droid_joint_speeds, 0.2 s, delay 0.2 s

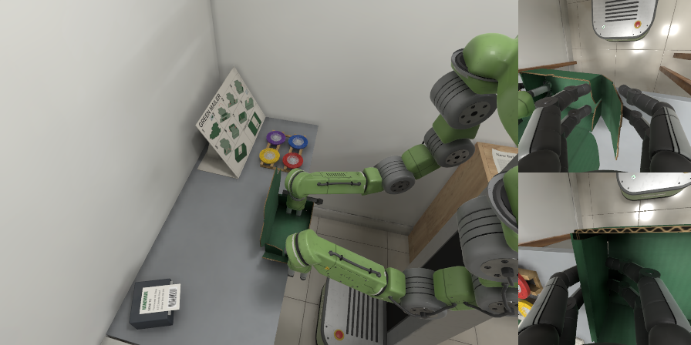R joints -20 -15 45 66 27 -125 -28, 442 -141 15, 3 -30 -95, 2 96 -30, 2, tips 19 -10 146, 18 8 143, -18 9 143, -18 -10 146. L joints -1 -30 53 90 77 -143 -26, 389 114 106, 1 -33 -94, 1 94 -33, 39, tips 18 27 147, 18 -28 147, -18 -28 147, -18 30 147. Torso joints 760. Base. Camera 401 540 1016, 17 -62 -77, -97 -25 -1

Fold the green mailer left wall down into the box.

[0.00, 0.00, 0.00, 0.00, 0.00, 0.00, 0.00, 1.00, 0.000, 0.000, 0.000, 0.000, 0.000, 0.000, 0.000, 0.000, 0.000, 0.000, 0.000, 0.000, -0.39, 0.07, 0.12, -0.17, -0.21, -0.06, 0.35, 0.69, 0.000, 0.000, 0.000, 0.000, 0.000, 0.000, 0.000, 0.000, 0.000, 0.000, -0.005, 0.001, 0.000, 0.000, 0.000, 0.00]
